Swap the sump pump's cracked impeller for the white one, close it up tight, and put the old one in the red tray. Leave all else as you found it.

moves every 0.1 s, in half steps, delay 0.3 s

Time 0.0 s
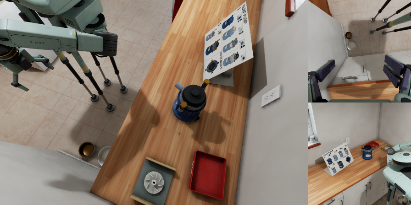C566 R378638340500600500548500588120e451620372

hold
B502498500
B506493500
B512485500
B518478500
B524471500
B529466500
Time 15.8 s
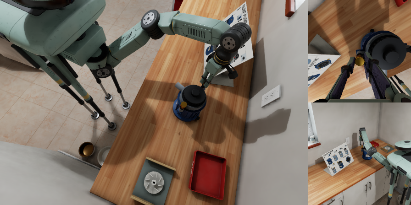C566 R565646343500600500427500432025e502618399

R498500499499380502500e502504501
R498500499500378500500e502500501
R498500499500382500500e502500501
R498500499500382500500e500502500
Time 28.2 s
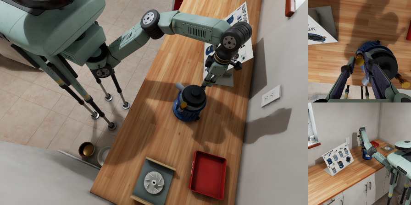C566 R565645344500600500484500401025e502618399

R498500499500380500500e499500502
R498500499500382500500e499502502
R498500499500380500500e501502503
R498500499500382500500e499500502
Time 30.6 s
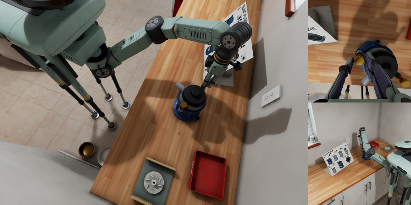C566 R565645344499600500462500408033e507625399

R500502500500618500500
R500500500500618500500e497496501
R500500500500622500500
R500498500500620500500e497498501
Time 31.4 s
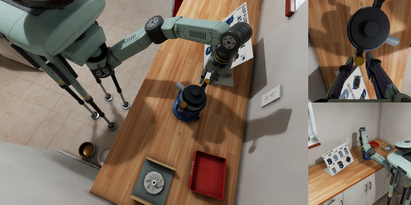C566 R565645344500600500415500553033e507624399

R500500500500622500500
R500500500500612500488e500500500
R500500500500574500500
hold
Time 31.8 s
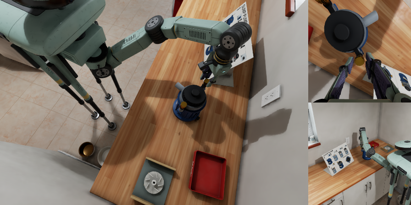C566 R565645344500600500484500599033e507625399

R500500500500504500500
hold
R500500500500500500495
R500500500500492500500
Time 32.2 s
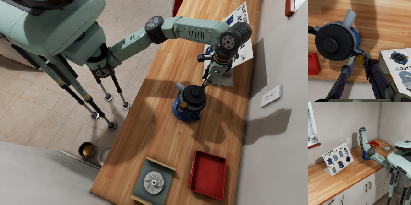C566 R565645343500600500528500596025e507625399

R500500500500452500500
R500500500500408500500
R500500500500384500500
R500500500500382500500
R500500500500380500500
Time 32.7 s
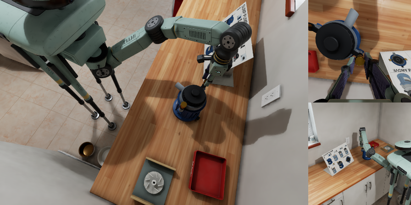C566 R565645343500600500515500599025e506624399

R499500502500382500500e487480499
R499500502500378500500
R499500502500382500500
R499500502500380500500e496492500
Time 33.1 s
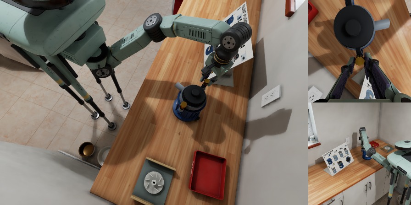C566 R565645343500600500436500577025e505622399

R499500502500380500500
R497500501500378500500e499500502
R497500501500380500500e502502501
R497500501500382500500e502502501
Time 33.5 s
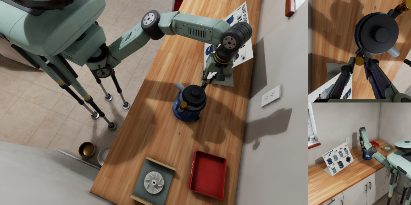C566 R565645343500600500400500501025e503618398

R497500501500380500500e501500503
R497498501500382500500e502500501
R497498501500382500500
R498498499500380500500e500500500
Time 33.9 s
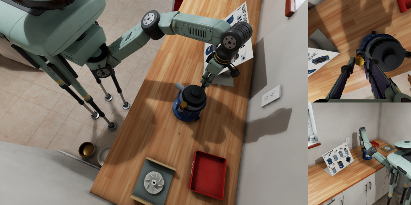C566 R565645344500600500435500424025e502618398

R498498499500380500500e503504499
R498496499500380500500e503504499
R498496499500382500500
R498496499500382500500e498498499
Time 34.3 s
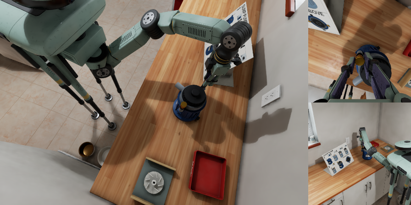C566 R565645344500600500515500401025e502618399

R498494499500380500500e501502498
R498494499500382500500e501502498
R498494499498388499500e501500498
R500496500500428500500
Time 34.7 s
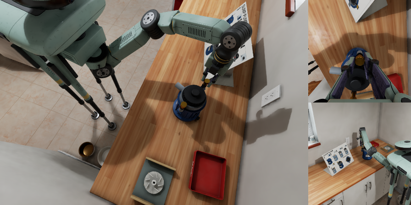C566 R565645344500600500586500449025e502618399

hold
R500500500500496500500
hold
hold
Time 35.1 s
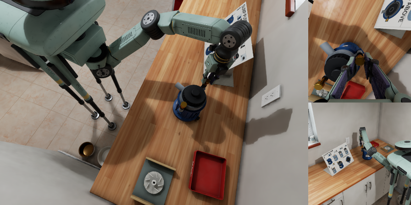C566 R565644344500600500598500519025e502618398

R500486500
R500474500e503500486
R499472506500508500500
R499480518500522500500
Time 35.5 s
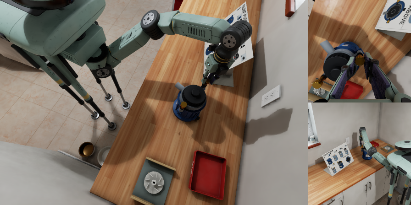C566 R565644344500600500598500521025e502618398

R499488538500544500500
R498494556500564500500
R496500571502582501500
R497502579502592501500e486504557
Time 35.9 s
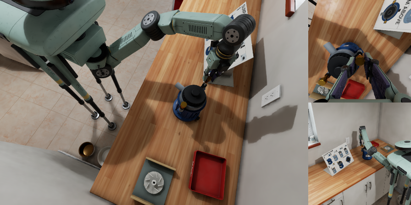C566 R565639345500600500599500514025e502618397

R497512574501596503500e483510557
R497524563499598502500
R497546546500600500500
R498564536500600500500
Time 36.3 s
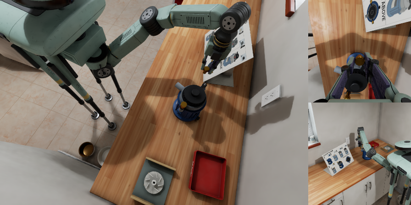C566 R564639359500600500591500459025e500619408

R500574525502598501500
R500578521502598501500
R498582520500600500500
R499580522499598502500e492538542
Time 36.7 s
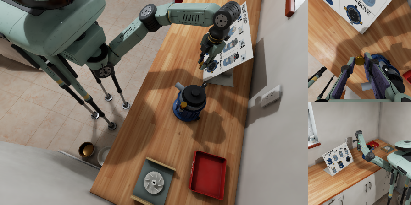C566 R564648370500600500541500409025e499626420

R499580522499598502500e490536538
R498580520500600500500e486526536
R499582518498594499500e487530534
R499578518500582500500
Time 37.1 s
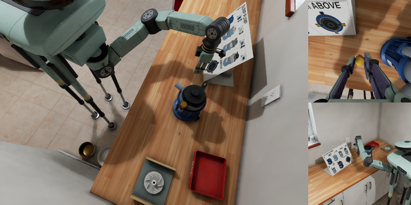C566 R564665374500600500472500404025e500636429

R500562512500548500500
R501546503500520500500
R500530500
R498522499500500500517
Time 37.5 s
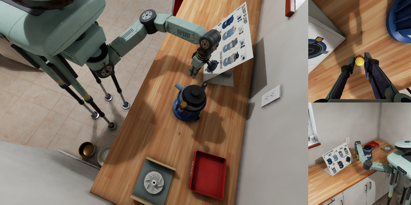C566 R563682378500600501419500442025e497643436

R500510500
hold
hold
hold
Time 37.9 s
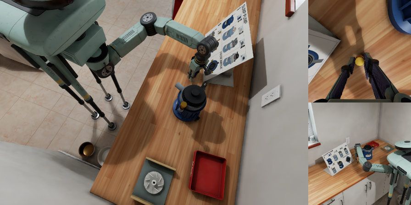C566 R563689379500600501414500449025e497647437

hold
hold
hold
R500480500
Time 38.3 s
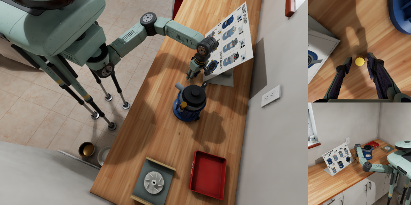C566 R563690379500600500414500449042e497647437

R500458500
R498440499500504500500
R498432496500514500500
R495420488500536500500
R490410481500560500500
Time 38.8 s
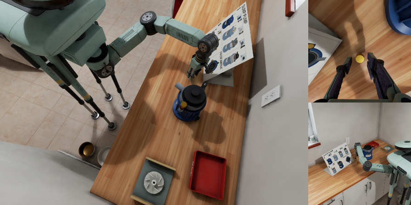C566 R563684379500600500414500449042e497645437

R489402475500576500500
R490400473500582500500
R490404473502582501500e500444456
R488410472502580501500e493438457
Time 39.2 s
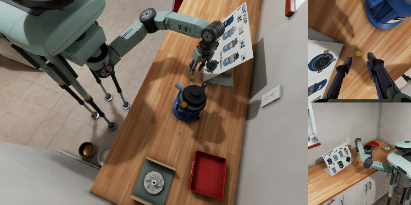C566 R562666376500600500402500479042e498638432

R485420466500580500500e490440457
R483438458500576500500e489450459
R478460446500574500500e493462464
R471476433500574500500e501478466
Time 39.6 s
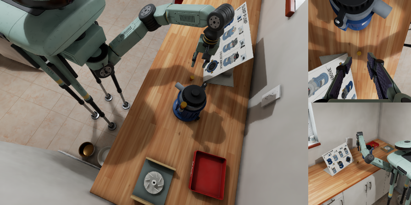C566 R559646370500600500407500537042e498627423

R465490420500578500500e510492466
R463498412500580500500e517498462
R459500406500584500500e520502456
R457500402500586500500e520502449
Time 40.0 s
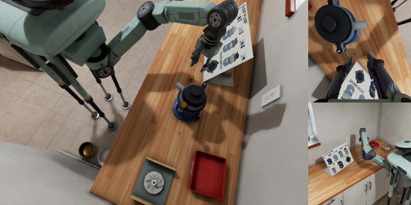C566 R554638358500600500441500581042e497619415

R457500402500586500500e518502444
R459500403500584500500e518500441
R461500407498582499500e516500440
R463500412497578501500e513500441
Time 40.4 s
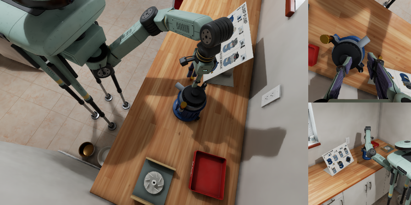C566 R545638338500600500498500600042e501619406

R471500430499562502500e508502449
R479500449500546500500e504500461
R487500474500524500500
R496500491
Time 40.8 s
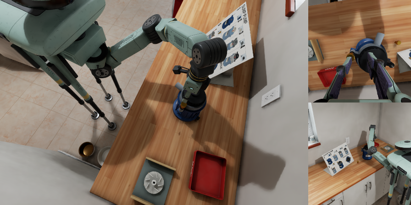C566 R537638319500600500553500585042e504619393

hold
hold
R499516502498502499496
R499532502498506499500
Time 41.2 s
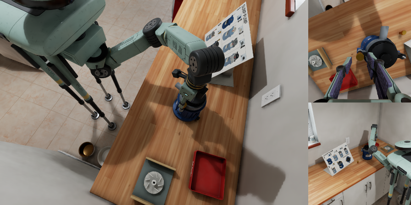C566 R535638314500600500566500575042e505619388

R501538503500508500500
R503534499500508500479
R500520500
hold
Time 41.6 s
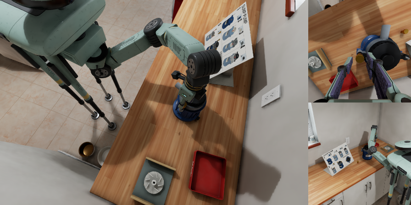C566 R535643314500600500568500574038e506621390

R500500500
hold
hold
R500500500500492500500
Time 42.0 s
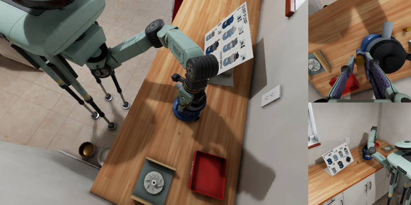C566 R535646314501600500570500572025e507623391

R500500500500452500490
R500500500500408500500
R502500501499386502500
R502500501499380502500e492486502
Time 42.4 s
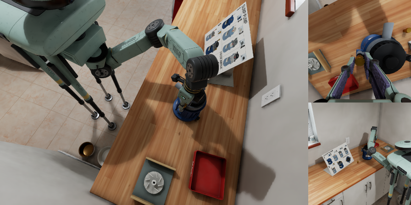C566 R535646314501600500565500576025e507623391

R502500501500382500500e502502501
R501500503500380500500e500500500
R499500502500380500500e500502500
R499500502500380500500e497498501
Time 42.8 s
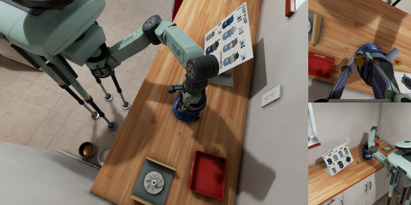C566 R535646314500600500490500599025e504619392

R499500502500382500500e502504501
R499500502500380500500
R499500502500380500500e502502501
R499500502500380500500e502504501
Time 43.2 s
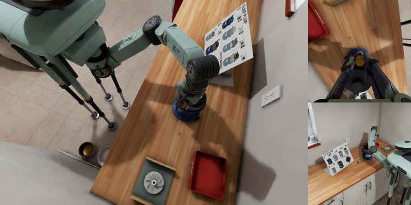C566 R535646314500600500418500557025e504619391

R499500502500378500500e503506502
R499500502500380500500e499498502
R499500502500378500500e499500502
R497500501500380500500e496496502
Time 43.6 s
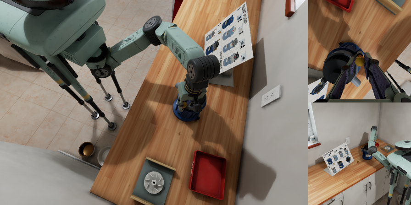C566 R536646314500600500403500475025e505619391

R497500501500378500500e499498502
R497500501500380500500e502502501
R497500501500382500500e502502501
R497500501500378500500e504506500
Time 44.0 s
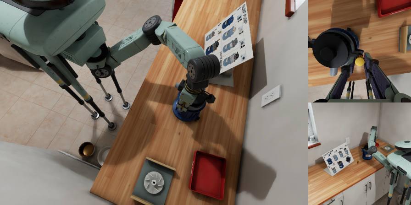C566 R536646314500600500458500409025e504619391

R497500501500380500500
R498500499500380500500e500500500
R498500499500380500500e497498501
R498498499500390500510
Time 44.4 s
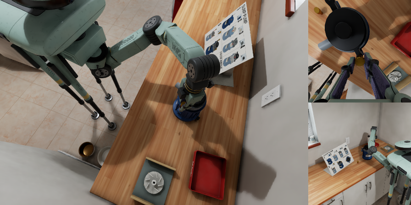C566 R536646314500600500542500409025e505619391

R500500500500428500508
R500500500
R502500501500496500500
R500500500500508500500
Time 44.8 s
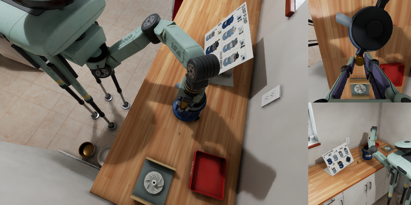C566 R535646314500600500595500468027e503618392

R500500500500548500500
R500500500500592500500e524532495
R500500500500614500500
R500500500500618500500
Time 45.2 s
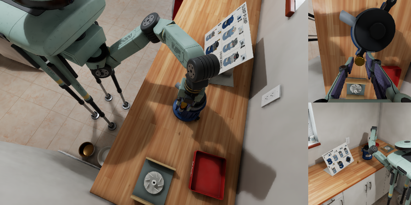C566 R535646314500600500594500467033e502617392

R498500499500620500500
R500500500500620500500
R500502500500620500500e507512495
R500502500502618501500e499498497
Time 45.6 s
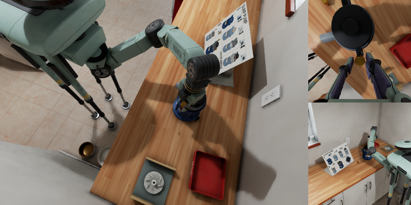C566 R535646314500600500541500409033e507623391

R500500500501622498500e498496499
R500498500500620500500e498498499
R500500500500620500500e499498502
R500500500500618500500e500498500
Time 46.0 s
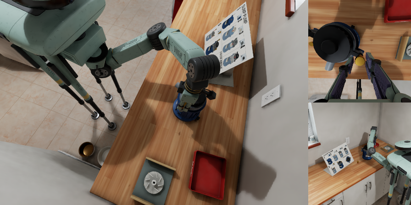C566 R535646314499600501457500410033e509626390

R500500500500618500500e500500500
R500500500500620500500e500502500
R500500500500620500500e500502500
R500500500500618500500e500500500
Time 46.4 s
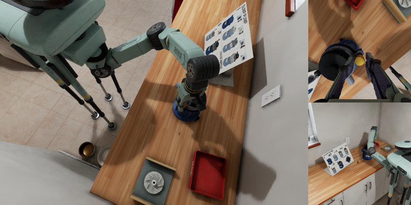C566 R535646314500600501403500475033e509626390

R500500500500618500500e500498500
R500500500500622500500e502500501
R500500500500618500500e502502501
R500500500500618500500e500502500
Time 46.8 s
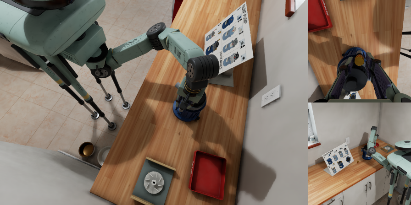C566 R535646314500600500418500558033e509626390

R500500500500620500500e500502500
R500500500500620500500e500500500
R500500500500618500500e500500500
R500500500500612500488e500500500
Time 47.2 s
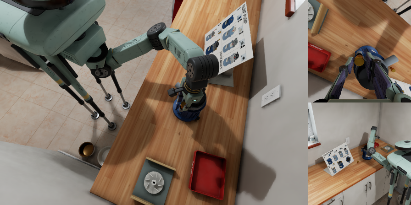C566 R535646314500600500491500600033e509626390

R500500500500574500500
hold
hold
hold
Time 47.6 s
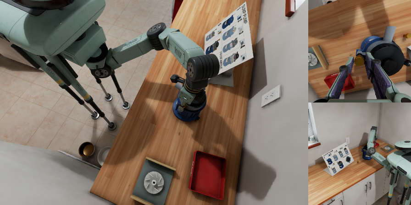C566 R535646314500600499566500575029e509626390

R500500500500500500495
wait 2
R500500500500452500500
R500500500500404500500
R500500500500382500500
